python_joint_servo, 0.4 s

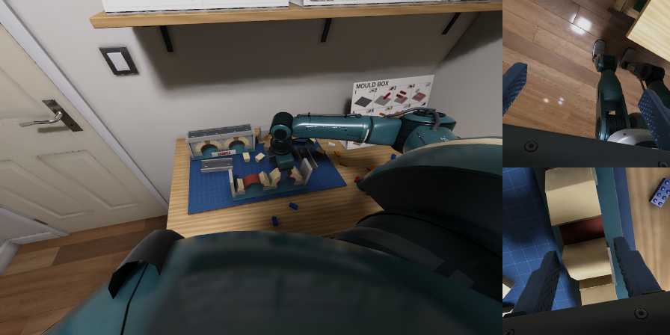R joints 58 61 -76 110 67 -88 154, 399 -308 917, -3 -12 -99, -97 26 0, 53. L joints 147 75 -121 130 -64 101 -127, 300 301 1193, 0 0 -100, 0 -100 0, 110. Torso joints 485. Base. Head -26 50. Camera 98 -34 1409, 57 -28 -77, -44 -90 0
right.servo_j([1.009, 1.064, -1.331, 1.911, 1.175, -1.529, 2.682])
right.gripper.move(0.053)
left.servo_j([2.570, 1.316, -2.106, 2.264, -1.112, 1.763, -2.214])
left.gripper.move(0.110)
torso.move(0.485)
base.move(0.000, 0.000, 0.000)
head.move(-0.461, 0.876)

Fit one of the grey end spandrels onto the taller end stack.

right.servo_j([1.076, 1.096, -1.269, 1.959, 1.261, -1.628, 2.679])
head.move(-0.460, 0.874)
